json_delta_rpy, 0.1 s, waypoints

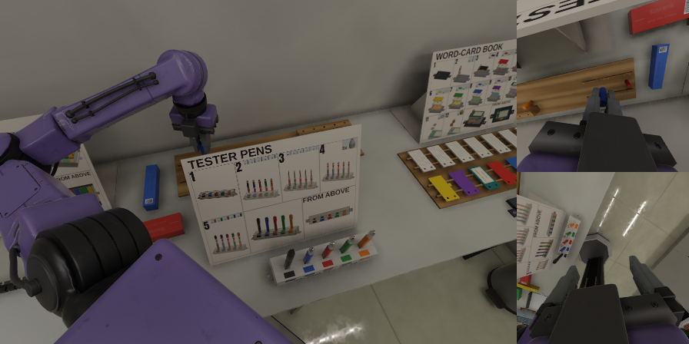R 380 -187 416, 0 0 -100, 0 -100 0, 94. L 373 414 190, 0 1 -100, -47 88 0, 15. Base. Head 36 54. Camera 109 43 671, 48 35 -81, 59 -81 0

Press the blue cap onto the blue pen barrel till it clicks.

{"right": {"position": {"x": 0.4, "y": -0.1, "z": 0.1}}, "left": {"position": {"x": 27.9, "y": -52.2, "z": 82.8}, "rotation": {"roll": -0.7, "pitch": 0.1, "yaw": -7.5}, "grip": 0.00}, "base": {"forward": 0.0, "left": -0.1, "turn_left": 0.0}, "head": {"pan": -0.2, "tilt": -0.1}}
